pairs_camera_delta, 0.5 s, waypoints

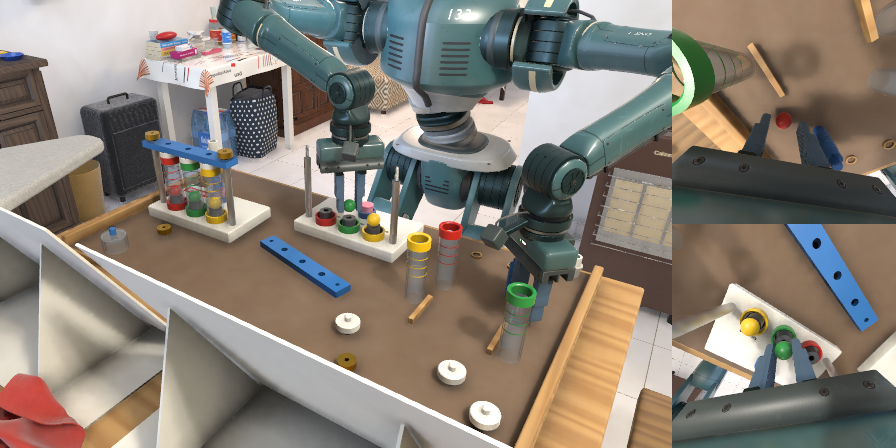R 24 -36 975, 0 88 48, -98 9 -18, 22. L 280 116 791, 0 88 48, -20 -47 86, 38. Base. Camera 526, 0 -88 -48

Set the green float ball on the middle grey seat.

R: position x=+0 y=+12 z=+7 rotation rx=+0.3 ry=+0.0 rz=-0.1 grip=-4 | L: position x=+0 y=+15 z=+8 rotation rx=-0.1 ry=+0.4 rz=+0.3 | base forward=+1 left=+1 turn_left=+0.0
